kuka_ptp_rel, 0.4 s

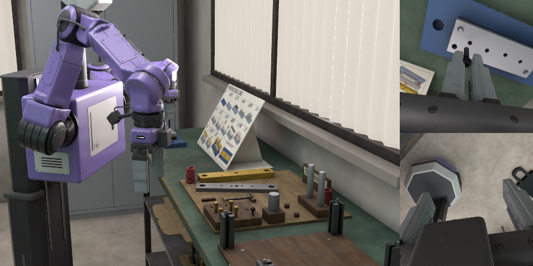R joints 166 -14 -33 111 44 -78 -18, 416 -384 1022, 0 0 -100, 0 -100 0, 94. L joints 77 135 97 88 66 108 141, 99 734 905, 1 -1 -100, -68 73 -1, 12. Torso joints 657. Base. Camera 794 -1401 1404, -24 94 -25, 97 25 0

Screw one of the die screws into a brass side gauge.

R: PTP_REL {A1 -0.03, A2 0.04, A3 -0.02, A4 0.08, A5 -0.02, A6 0.14, A7 -0.12}
L: PTP_REL {A1 -0.83, A2 -7.78, A3 -1.14, A4 -24.71, A5 -0.08, A6 1.08, A7 9.06}
L: GRIP(0.2)
